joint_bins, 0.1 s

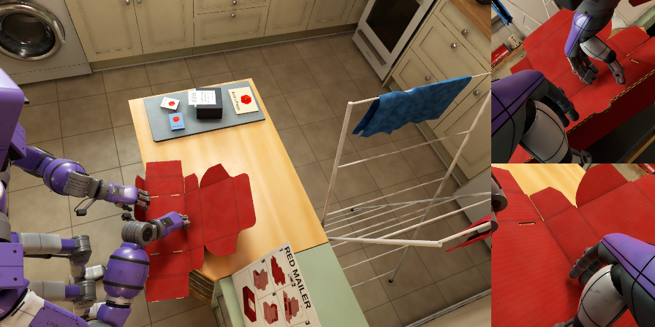R joints 65 38 -58 116 27 -71 42, 490 -66 825, 3 1 -100, 93 38 3, 62, tips 15 8 124, 21 85 125, 4 86 125, -13 86 122. L joints 29 22 -42 139 -11 -81 33, 391 33 854, 24 -6 -97, -94 25 -25, 41, tips 15 -18 125, 21 -75 126, 4 -75 125, -12 -76 122. Torso joints 416. Base. Camera 486 -489 1986, 26 45 -86, 94 -33 11

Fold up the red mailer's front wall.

128 128 128 128 128 128 128 167 128 128 128 128 128 128 128 128 128 128 128 128 128 128 128 128 128 128 128 86 128 127 128 128 130 128 128 130 128 128 130 128 128 128 128 128
